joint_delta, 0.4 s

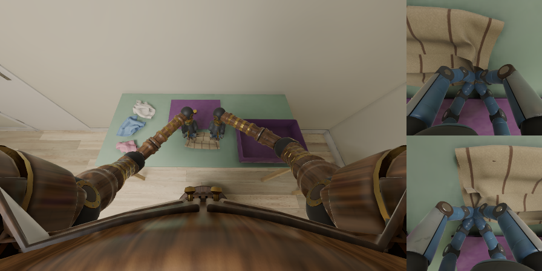R joints 39 41 -96 82 42 -80 5, 615 -102 814, -1 0 -100, 71 70 0, 3, tips 0 -13 175, 9 -1 173, 0 9 173, -11 1 174. L joints 36 29 -77 80 28 -88 -8, 624 102 813, 0 0 -100, -70 71 0, 7, tips 0 15 174, 11 2 172, -1 -12 172, -12 0 172. Torso joints 561. Base. Head 0 62. Camera 101 0 1787, 47 0 -89, 0 -100 0

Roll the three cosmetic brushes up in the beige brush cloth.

R509510493523507488511497t500512493i484501489m500483489r519499488 L512498499526498479502493t500490495i485499491m500516490r515500490 T499 B500500500 E501500
